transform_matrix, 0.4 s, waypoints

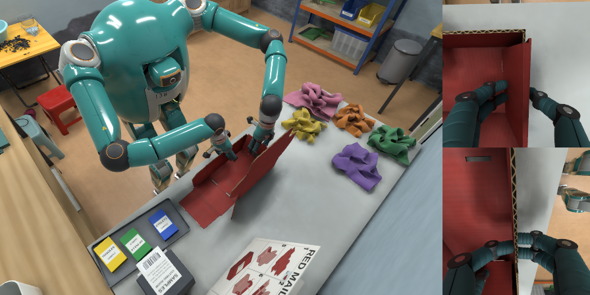R 440 14 817, 2 27 -96, -100 0 -1, 0, tips 0 -11 128, 12 5 129, -12 5 129. L 522 120 827, 0 -5 -100, 10 99 -5, 28, tips 0 24 147, 12 -21 147, -12 -21 147. Base. Camera 823 -436 1633, -41 45 -79, 72 69 2
right matrix: 0.000 -1.000 0.016 0.440 -0.963 0.004 0.269 0.014 -0.269 -0.015 -0.963 0.817; gripper: 0.000; thumb: 0.000 -0.011 0.128; index: 0.012 0.005 0.129; middle: -0.012 0.005 0.129
left matrix: -0.995 0.096 -0.005 0.522 0.096 0.994 -0.050 0.120 0.000 -0.050 -0.999 0.827; gripper: 0.028; thumb: 0.000 0.024 0.147; index: 0.012 -0.021 0.147; middle: -0.012 -0.021 0.147
base: 0.000 0.000 0.000

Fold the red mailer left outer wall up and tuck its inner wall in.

right matrix: -0.006 -1.000 -0.004 0.438 -0.965 0.004 0.262 0.013 -0.262 0.006 -0.965 0.805; thumb: 0.000 0.007 0.116; index: 0.012 -0.009 0.121; middle: -0.012 -0.010 0.120
left matrix: -0.999 0.035 -0.017 0.539 0.039 0.918 -0.394 0.123 0.002 -0.394 -0.919 0.826; gripper: 0.013; thumb: 0.000 0.021 0.146; index: 0.012 -0.020 0.147; middle: -0.012 -0.019 0.147
